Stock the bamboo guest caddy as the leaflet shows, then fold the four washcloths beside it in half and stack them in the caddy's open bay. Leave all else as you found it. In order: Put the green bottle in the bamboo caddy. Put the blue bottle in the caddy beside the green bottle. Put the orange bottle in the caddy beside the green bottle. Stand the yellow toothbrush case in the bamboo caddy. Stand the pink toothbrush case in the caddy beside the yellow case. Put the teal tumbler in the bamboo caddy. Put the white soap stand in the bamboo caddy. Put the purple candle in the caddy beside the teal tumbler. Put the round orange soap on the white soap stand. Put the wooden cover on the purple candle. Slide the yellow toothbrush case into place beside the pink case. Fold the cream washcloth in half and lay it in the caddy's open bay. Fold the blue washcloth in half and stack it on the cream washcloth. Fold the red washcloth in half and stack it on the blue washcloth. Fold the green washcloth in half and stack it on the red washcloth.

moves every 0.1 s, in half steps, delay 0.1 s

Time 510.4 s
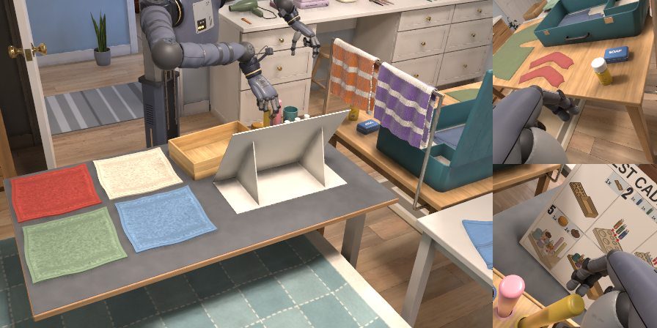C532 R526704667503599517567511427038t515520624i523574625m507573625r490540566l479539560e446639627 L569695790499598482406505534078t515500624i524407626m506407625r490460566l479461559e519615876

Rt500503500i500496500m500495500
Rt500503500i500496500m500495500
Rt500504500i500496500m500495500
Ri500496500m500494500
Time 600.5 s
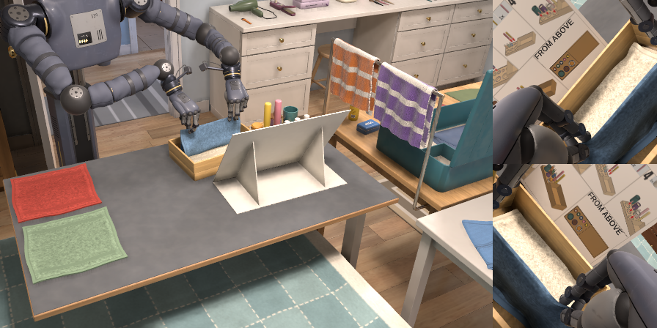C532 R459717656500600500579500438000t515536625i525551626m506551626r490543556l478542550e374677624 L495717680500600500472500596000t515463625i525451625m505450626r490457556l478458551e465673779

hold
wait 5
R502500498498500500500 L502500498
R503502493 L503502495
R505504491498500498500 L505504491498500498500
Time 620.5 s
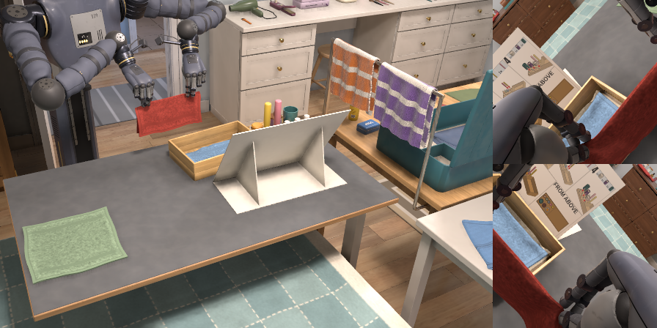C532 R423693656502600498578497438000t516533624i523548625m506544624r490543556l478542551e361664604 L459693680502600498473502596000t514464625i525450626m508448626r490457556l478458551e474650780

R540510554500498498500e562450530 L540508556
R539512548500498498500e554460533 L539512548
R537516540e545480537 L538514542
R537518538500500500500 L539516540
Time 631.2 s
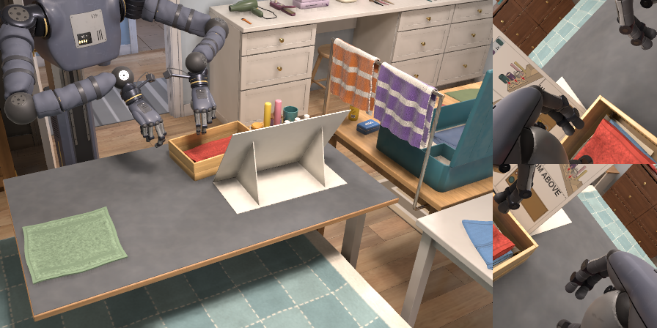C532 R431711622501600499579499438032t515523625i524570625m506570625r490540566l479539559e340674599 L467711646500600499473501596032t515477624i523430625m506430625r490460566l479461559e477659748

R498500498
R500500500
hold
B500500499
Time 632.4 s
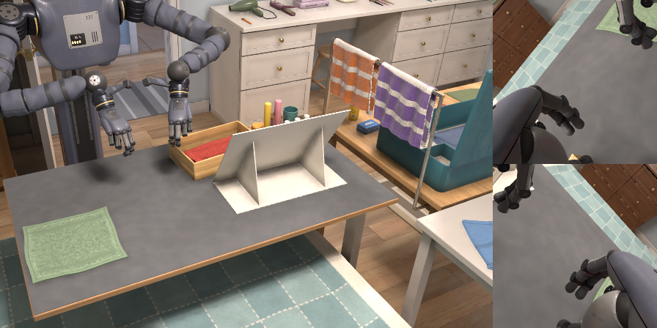C532 R407711606500600500565500424032t515523625i524570625m506570625r490540566l479539559e313673603 L447711622500600500493500600032t515477624i523430625m506430625r490460566l479461559e480660720

B500500435
B500500442
B500500452
L502500502 B500500465
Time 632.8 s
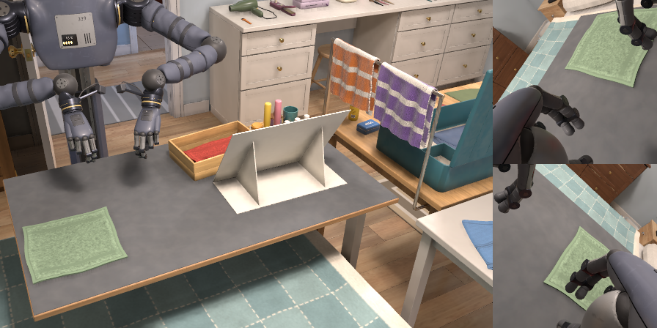C532 R383711596500600500548500412032t515523625i524570625m506570625r490540566l479539559e290673612 L425711604500600500513500599032t515477624i523430625m506430625r490460566l479461559e477660693

B500500480
R504500501 L505500503
hold
hold
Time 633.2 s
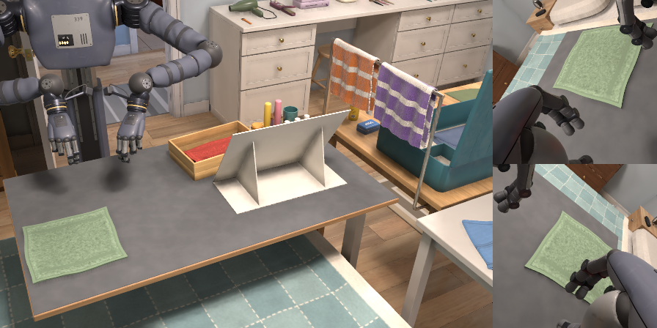C532 R374711594500600500542500409032t515523625i524570625m506570625r490540566l479539559e283674617 L416711599500600500520500598032t515477624i523430625m506430625r490460566l479461559e474660684

hold
hold
hold
R500506500e500508500 L500506500e500508500
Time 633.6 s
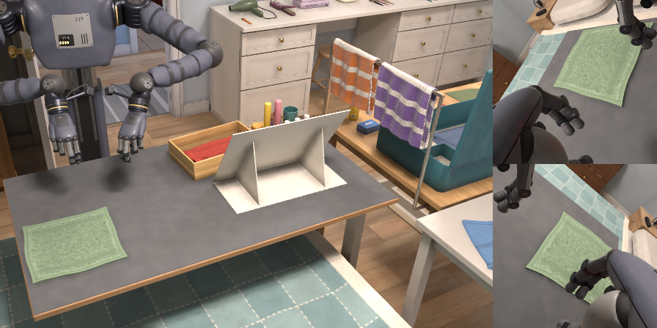C532 R374711594500600500542500409032t515523625i524570625m506570625r490540566l479539559e283674616 L417711599500600500520500598032t515477624i523430625m506430625r490460566l479461559e475660685

R500522500e500522500 L500522500e500522500
R500538500e500536500 L500538500e500536500
R500548500e500544502 L500548500e500544500
R500552500e500546502 L500550500e498546502
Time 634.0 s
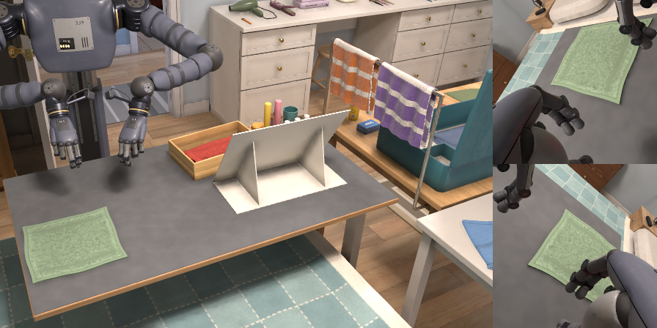C532 R375716594500600500542500409032t515523625i524570625m506570625r490540566l479539559e283678617 L417716599500600500520500598032t515477624i523430625m506430625r490460566l479461559e475664685

R500544500e500542502 L500544500e500544500
R500538500e500540500 L500540500e500540500
R500538500e500540500 L500538500e500540500
R500532500e500536498 L500532500e502536500
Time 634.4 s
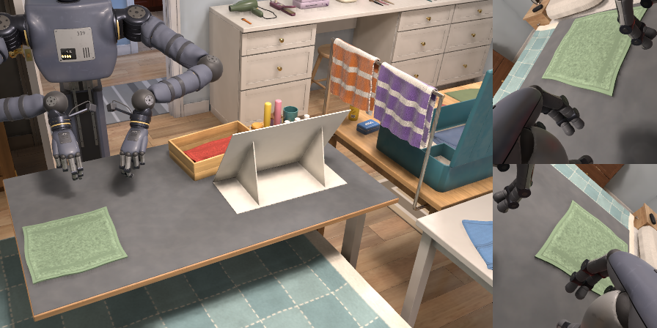C532 R375726594500600500542500409032t515523625i524570625m506570625r490540566l479539559e283688617 L417726599500600500520500598032t515477624i523430625m506430625r490460566l479461559e474674685

R500516500e501524496 L498516500e502524500
hold
hold
hold
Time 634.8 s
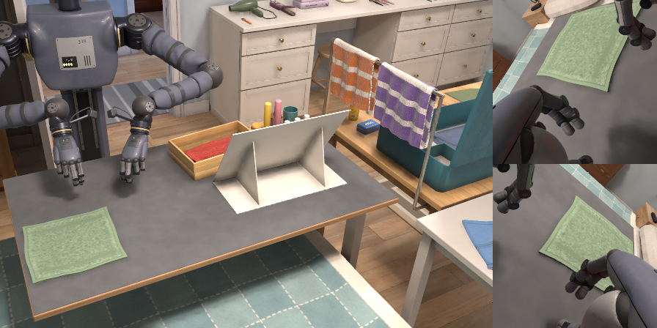C532 R375731594500600500542500409032t515523625i524570625m506570625r490540566l479539559e283693616 L417731599500600500520500598032t515477624i523430625m506430625r490460566l479461559e475679685

hold
R498502486500498500500t500499500i500501500m500501500 L496504489500498500500t500502500i500498500m500498500
R493502469500494500500t500494500i500506500m500506500 L491504473500494500500t500506500i500494500m500494500
R488502451500492500500 L485502460500490500500
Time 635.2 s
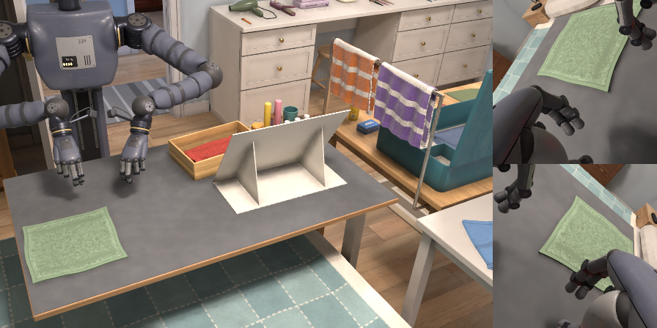C532 R374731593500600500543500410032t515523625i524570625m506570625r490540566l479539559e283693616 L417731598500600500519500598032t515477624i523430625m506430625r490460566l479461559e474680684

R485502440500490500500 L481502450500488500500
R484502432500490500500 L478504443500488500500
R483504426500488500500 L477504437500488500500
R483504424500488498500 L477504437500486500500
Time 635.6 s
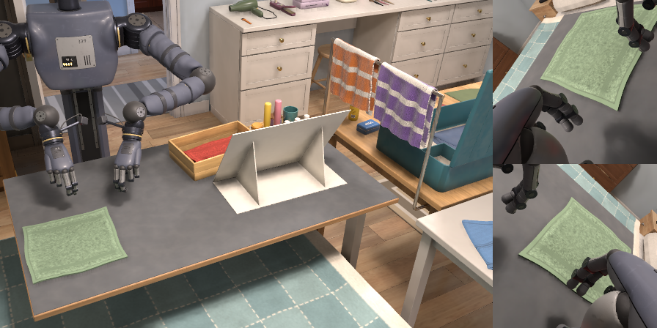C532 R372731581500600500549500413043t514518625i524576625m506576625r490540566l479539559e280690616 L413731588500600500511500599043t515482624i523424625m506424625r490460566l479461559e467681675

R483502424500488498500 L477502437500486498500
R483502426500488500500e497480492 L477502437500486498500
R483502426498488500500e504478489 L477504437498486500500
R483502426498488500500 L477506439498486500500
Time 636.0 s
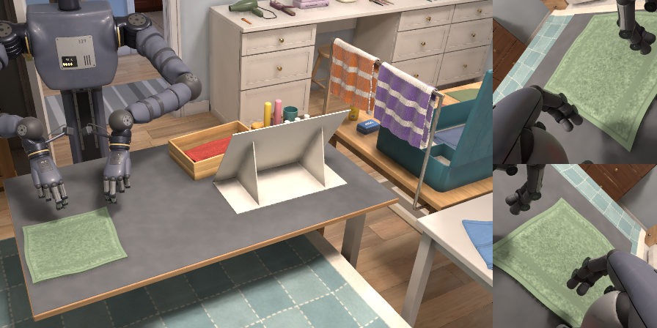C532 R368732564500600501557501418044t514517625i524576625m506576625r490540566l479539559e279686614 L408732573500600501500499600044t515482624i523424625m506424625r490460566l479461559e456682663

R485504427500488498500 L480506441500486498500
R488506429500488498500 L487508447500490498500e447490465
R489510435498490500500 L494512454498494500500e457492473
R496512444498494500500 L501516459498494500500
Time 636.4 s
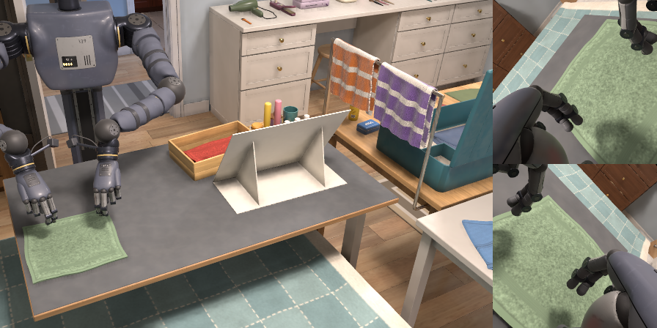C532 R364733547500600501565500424044t514517625i524576625m506576625r490540566l479539559e283683612 L403734561500600501491499600044t515482624i523424625m506424625r490460566l479461559e443681654

R504516453500496500500 L503518461
R504518453500496500500 L501520461498496500500
R504518453498496500500 L500522465498494500500
R504522463498496500500 L500522478
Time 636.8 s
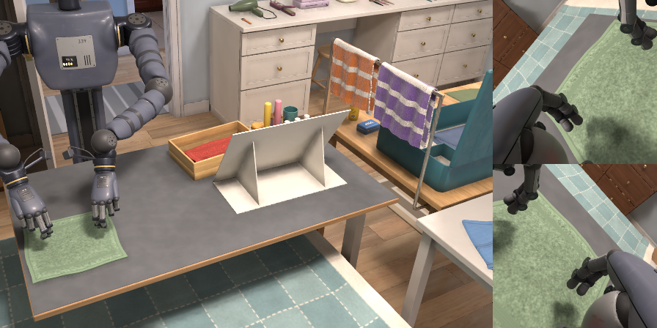C532 R364737536500600501568501427044t514517625i524576625m506576625r490540566l479539559e293682610 L404738551500600501487499599044t515482624i523424625m506424625r490460566l479461559e433681649

R502524475 L500522490
R502526487 L500522498
R501526496 L500520500
R498522500 L500516500
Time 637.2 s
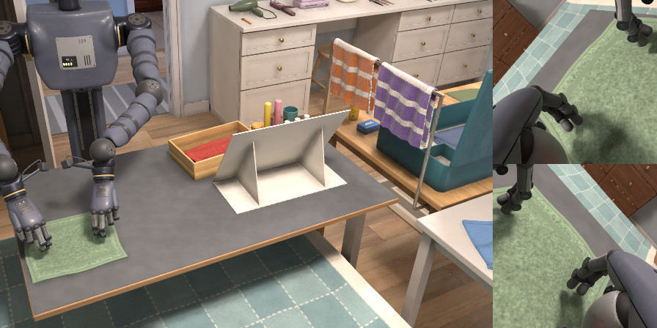C532 R365742530500600501569500428044t514517625i524576625m506576625r490540566l479539559e302682610 L404743548500600500486500599044t515482624i523424625m506424625r490460566l479461559e427682648

R500514500 L498510500
R500508500
R500506500 L500506502
Rt501500500 L500508500
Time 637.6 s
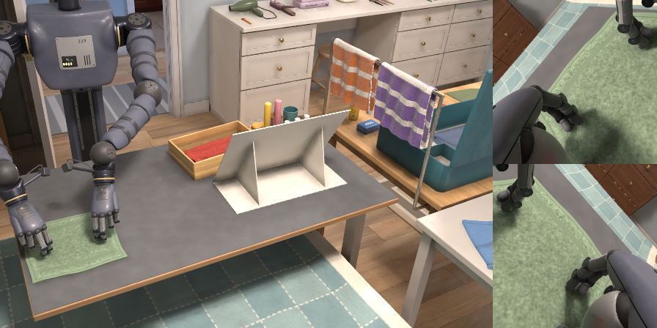C532 R365745529500600500569500428044t514517625i524576625m506576625r490540566l479539559e303684610 L404745548500600500486500599044t515482624i523424625m506424625r490460566l479461559e426683648

R500508500 Li501499500
Li501499501
hold
hold
Rt501506500i500495500m500496500 Lt500496500i500505500m500505500
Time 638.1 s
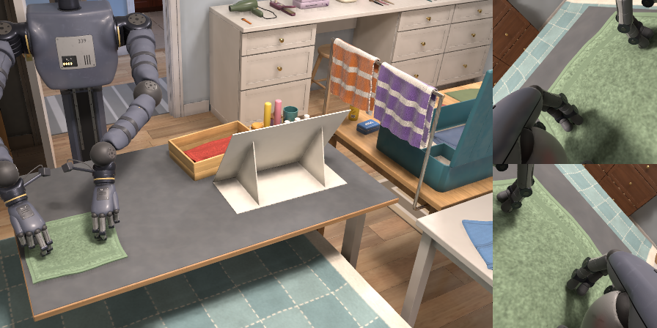C532 R365745529500600500569500428044t514517624i524576625m506576625r490540566l479539559e304684610 L404745548500600500486500599044t515482624i524424626m506424625r490460566l479461559e425683648

Li500506499
Rm500495500
Rt500506500i500495500m500495500 Lt500496500i500506500m500505500
Ri500495500m500495500 Lt501496500m500505500
Rt500506500i500494500m500495500 Li500504500m500505500
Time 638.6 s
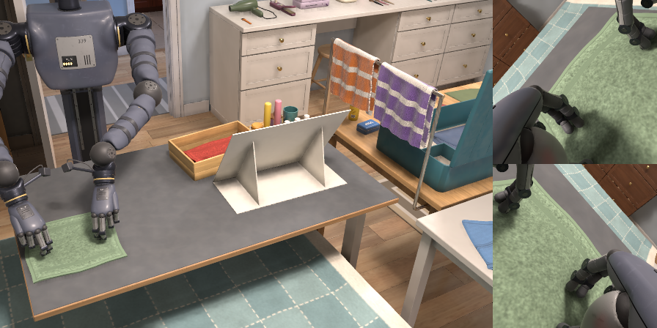C532 R365745529500600500569500428037t515520625i524572626m506572625r490540566l479539559e304684610 L403745548500600499486500599037t514480624i524429625m506428625r490460566l479461559e425683648

R498508500t501507500i500494500m500495500 Lt501495500i500506500m500505500
Ri500493500m500495500 Li500507500m500506500
Rt501507500i500493500m500495500 Lt500495500
Rt501508499i500492499m500494500 Lt500495500i500508499m500506499
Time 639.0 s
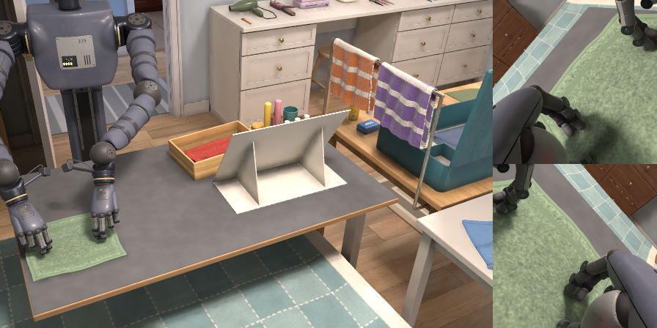C532 R365745529500600500569500428028t514524625i524568626m506567626r490540566l479539559e304684610 L403745548500600499486501599030t515477624i524433626m506432626r490460566l479461559e425683648

Rt500508499i500491499m500494500 Lt500495500i499508499m500506499
Rt500508499i499492499m500494499 Lt500494500i499508499m500506499
Rt500507499i499493499m500494499 Lt500494500i499507500m500506500
Ri499492499m500494499 Lt500493500i500507500m500506500
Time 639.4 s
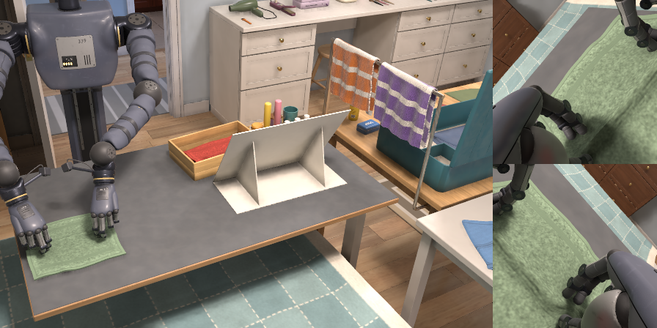C532 R365745530500600500569500428016t515530625i524561626m506561626r490540566l479539559e304684610 L403745548500600499486500599022t515475625i524439626m507437626r490460566l479461559e425683648

Rt500506500m500495500 Lt500492499i500508499m500506499
Ri500493499m500495500 Lt500492499i500509498m500506499
Rt500506499i499492499m500495500 Lt500492499i499509498m500506499
Rt500502499m500495500 Li499507499m500505500
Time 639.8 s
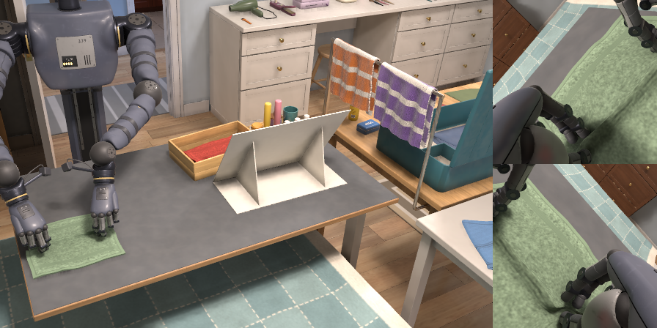C532 R366745530501600500569499428008t515533625i524556626m507556625r490540566l479539559e304684610 L403745548500600500486500599009t515468625i525446626m507443625r490460566l479461559e425683648

Ri499492498m500494499 Lt500495500i499506499m499505500
Rt501511497i498494498m499496498r500500499 Lt500499500i499502500m499506500
Rt502523493i497490496m499491495r500500497l500501498 Lm499507499
Rt504534486i495486493m498487492l501500497 Lm500507499
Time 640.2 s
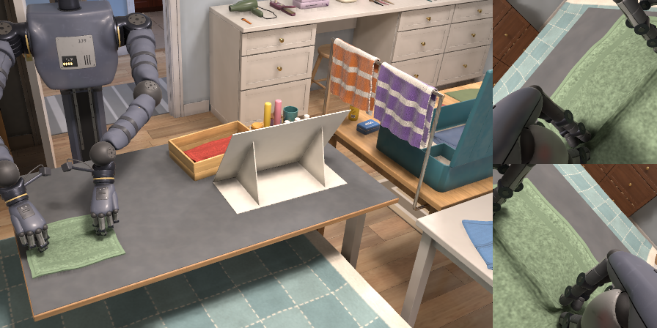C532 R366745529501600500569499428005t515532625i524551626m507553626r490540566l479539559e304684610 L403745548499600499486500599004t515466625i525449626m506447626r490460566l479461559e425683648

Rt504534484i495484492m498485491r500500497l501501497 Lt501485496i497509497m499506496r500500499l500500499
Rt504533485r500500497l501501497 Lt503474490i496514494m499511492r500500497l500500498
Rt504532485r500500497 Lt504465484i494518492m498515490l501500497
Ri493486494m497485492r500500497l500500498 Lr500500497
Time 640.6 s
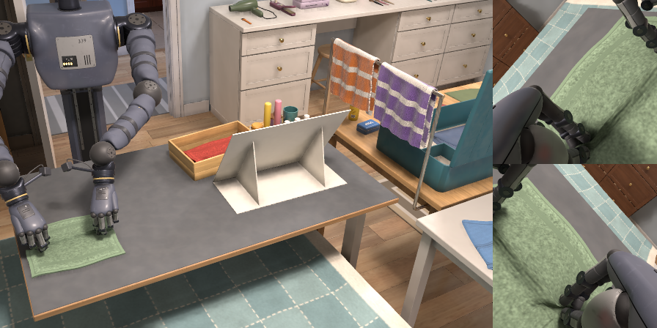C532 R365745530500600500569500428000t516537624i527550625m508554625r490540562l479540556e304684610 L403745548499600500486500599000t515465625i524451625m506449625r490460565l479461558e425683648

Rr500500497l500500498 Lr500500497l501499497
Rl500500498
Rt502534485i492486494m495484492r500501497l500501498 Lt504467485r500500497l500500498
Rl500501498 Lr500500497l500500498
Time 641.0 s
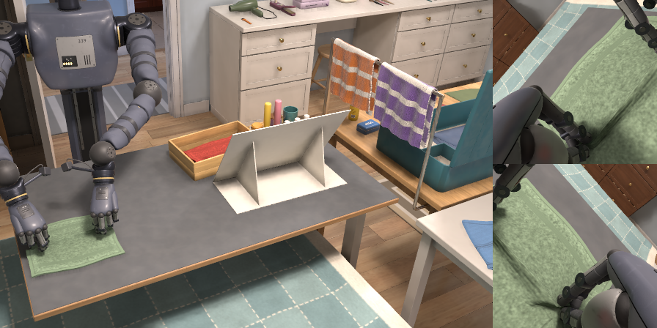C532 R365745530500600500569499428000t517537625i527549625m509553625r490540559l479540553e304684610 L403745548499600500486500599000t515464624i526453625m507451625r490460561l479460555e425683648

Ri492485493 Ll500500498
Rt503534484i494483492m495483491r500501499l500501499 Lm498514492r500499497l500499498
hold
Rt503535484m495482491r499501499 Ll500499499
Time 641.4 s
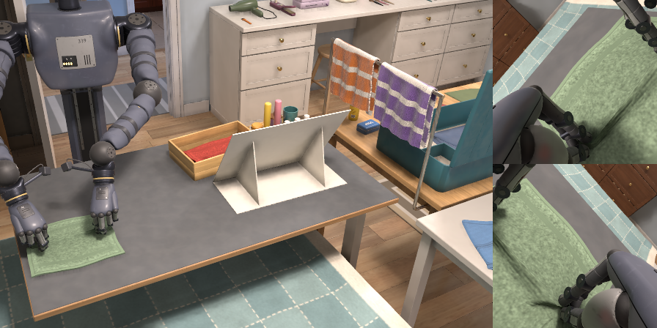C532 R366745530501600500569500428000t516538625i525550626m509553626r490541557l478541551e304684610 L403745548499600500486500599000t515464625i526453625m506451625r490459558l479460552e425683648

Ri494482492r499501499 Lr499499499l500499499
Rt504535483
Rm497482490r500501500 Lr499499499l500499499
R493508497 L504506499r500498499
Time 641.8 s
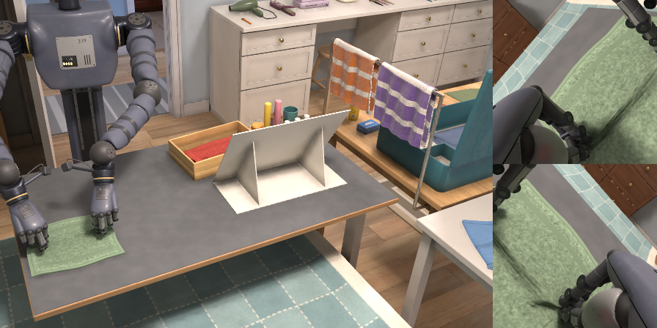C532 R366745530501600500569499428000t516537625i525549625m508553626r490542556l478542551e304684610 L403745548499600500486500599000t515464625i526453625m506451625r490458556l478459551e425683648

R493496497e498484500 L504492499e500482500
R493478497e498466500 L504474499e500464500
R496458499500500500500e496456499 L504456499e502454500
R496446501e493454497 L505448503t503467485e506454499
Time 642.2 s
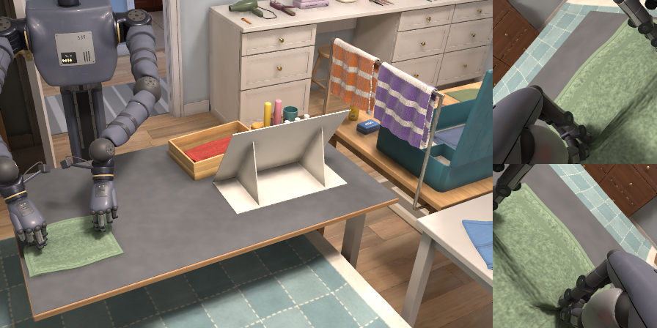C532 R365741529500600500569500428000t515538625i525549625m506552626r490543556l478542551e304680610 L403741548499600500486500599000t516463624i526452625m506451625r490457556l478458551e425679648

R496448501e496456499 L505450503e504456501
R496454499e498458500 L504456501e500458500
R498460498e500458500 L504460499e500458500
R498466498e502460500 L504468501e498462500
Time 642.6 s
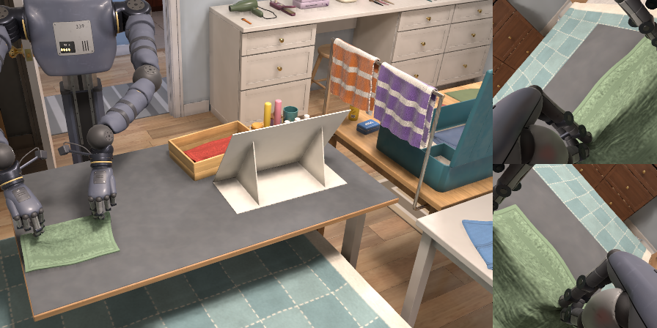C532 R365730530501600500570500428000t515538625i525549625m506552626r490543556l478542551e303670610 L403730548499600500486500599000t516463625i526452625m506451625r490457556l478458551e426669648

R496480499e504470501 L502482502e494472501
hold
hold
hold
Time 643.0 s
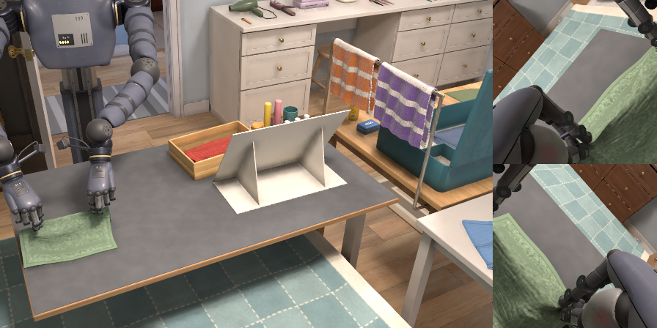C532 R365727530501600500570500428000t515538625i525549625m506552626r490543556l478542551e304664610 L403727548499600500486500599000t516463625i526452625m506451625r490457556l478458551e425663648

hold
hold
R496496499 L505496503
R496488501 L505490503
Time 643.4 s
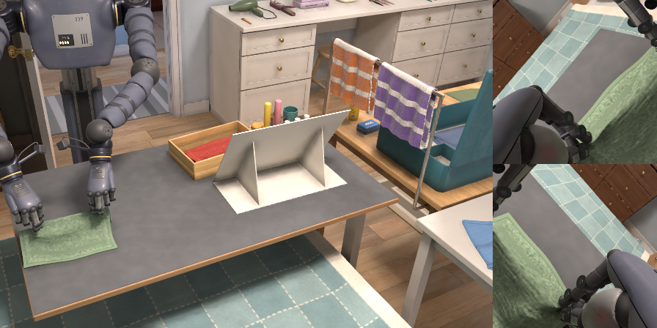C532 R365727530500600500570500428000t515538625i525549625m506552626r490543556l478542551e304664610 L403727548499600500486500599000t516463625i526452625m506451625r490457556l478458551e425663648

R495480505 L505482505500502498500
R493468509498502500500 L503470508
R492460514 L502462512502502498500
R491454516500504502500 L502458514
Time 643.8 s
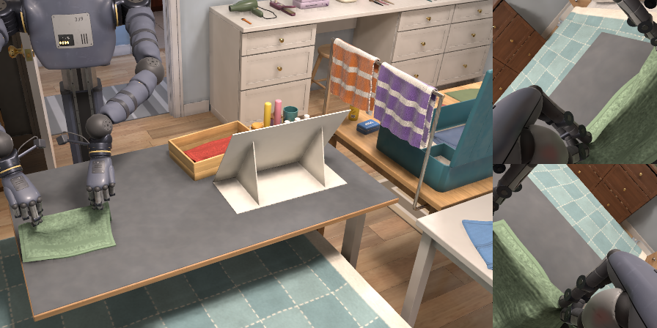C532 R365722531500600500569499428000t515538625i525549625m506552626r490543556l478542551e299664610 L403722549500600500487500599000t516463625i526452625m506451625r490457556l478458551e428662648

R491454516 L502456514500504500500
R493456519500504500500 L503456516
R493456528500504500500 L503460520500502500500
R492458538500504502500 L503460530502504498500
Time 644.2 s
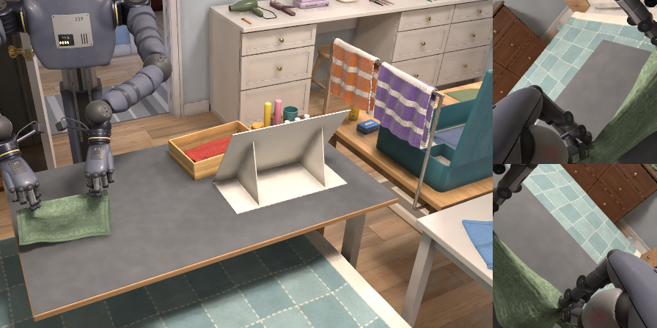C532 R364712536500600499567499426000t515538625i525549625m506551626r490543556l478542551e292661610 L402713553500600500489500599000t516463625i526452625m506451625r490457556l478458551e434660650

R492458548500506502500 L503458538502506498500
R493460556500508500500 L504458546500506500500e552486521
R494464560500506500500 L505462552500506500500
R495468562502506502500e463488507 L505464554502508500500
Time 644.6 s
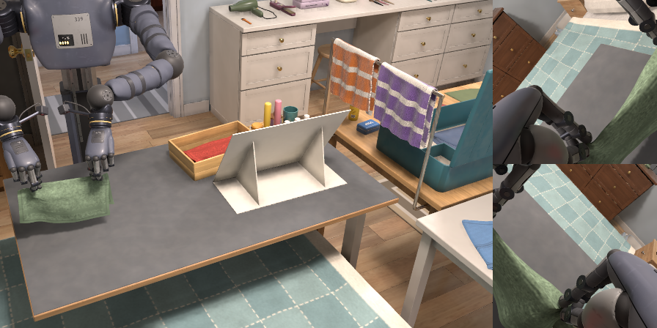C532 R363704547500600499564499423000t515538625i525549625m506551626r490543556l478542551e282660610 L402704561501600499493501600000t516463625i526452625m506451625r490457556l478458551e444658653

R494468560502508502500e467486506 L503466554502508500500
R494466560500508500500e468488505 L503466554502506500500
R495468562500506500500 L504468556502506500500
R493472562500506502500 L504470556500508500500
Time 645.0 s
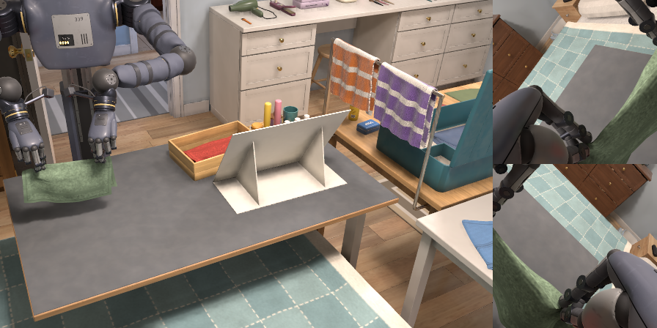C532 R363697560500600499560499420000t515538625i525549625m506551626r490543556l478542551e275658612 L402697573501600500498500600000t516463625i526452625m506451625r490457556l478458551e453656658

R493478564502506502500 L504474558500508500500
R495484566502506500500 L504482560502506500500
R496488568500506500500 L503488562502506500500
R494492568500506502500 L503492564502506500500
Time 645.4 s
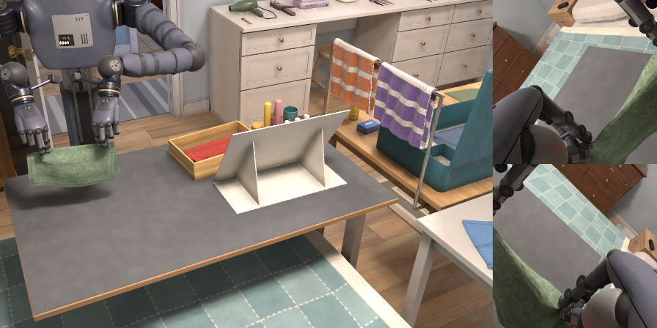C532 R362693574500600499556499417000t515538625i525549625m506551626r490543556l478542551e270657613 L403693586501600499503501600000t516463625i526452625m506451625r490457556l478458551e461655665

R496496570502506502500 L503494564502504500500e532494533
R496496570502506502500 L503496564502504500500
R494496570500506502500 L503496564502506500500
R494498568500506502500 L503496564502506500500
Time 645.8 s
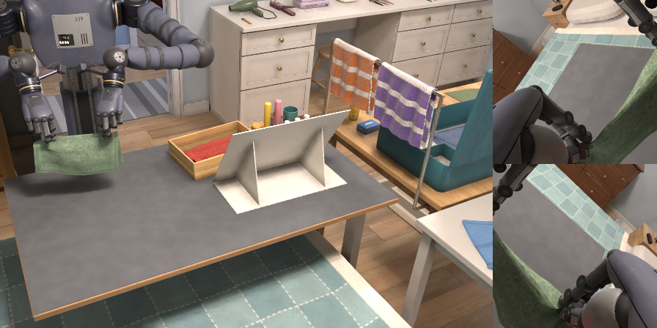C532 R362691590500600500553500415000t515538625i525549625m506551626r490543556l478542551e269659614 L402691600500600500507500600000t516463625i526452625m506451625r490457556l478458551e468655672

R496498568500504500500e504502499 L505494562500506498500
R496498562500504500500e506500497 L504496556
R495496554500504502500 L503498550502504500500
R497498541500504502500 L503498538
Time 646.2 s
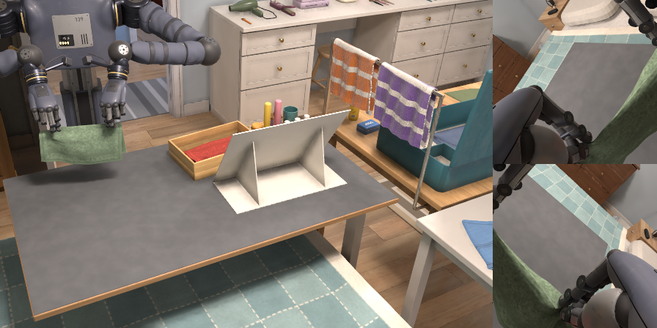C532 R361691604500600499550499413000t515538625i525549625m506551626r490543556l478542551e269660614 L402691612501600499511501599000t516463625i526452625m506451625r490457556l478458551e473655679

R497500529 L504498526502502500500
R496500515 L504500513
L503500506
hold
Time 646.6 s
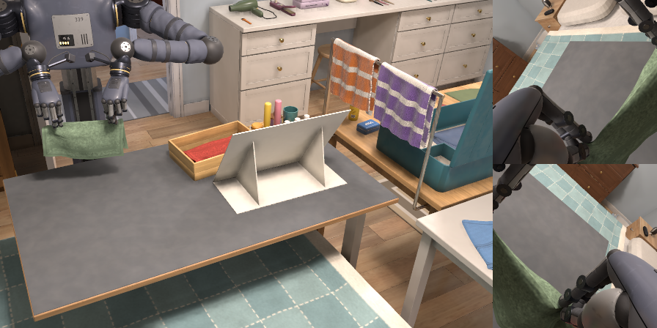C532 R361691609500600499549499413000t515538625i525549625m506551626r490543556l478542551e271661614 L403690617500600500512500599000t516463625i526452625m506451625r490457556l478458551e475655682

hold
hold
hold
hold
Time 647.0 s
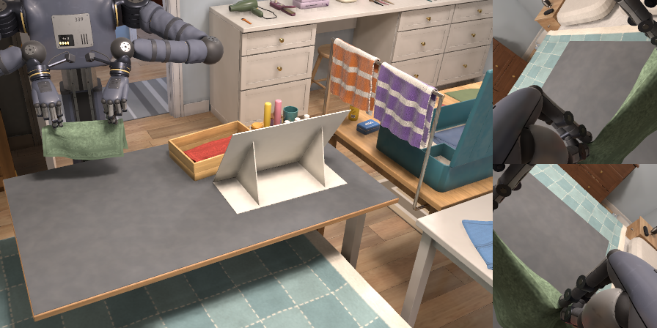C532 R361691609500600499549499413000t515538625i525549625m506551626r490543556l478542551e271661614 L403690617500600500512500599000t516463625i526452625m506451625r490457556l478458551e475655682

hold
hold
hold
hold
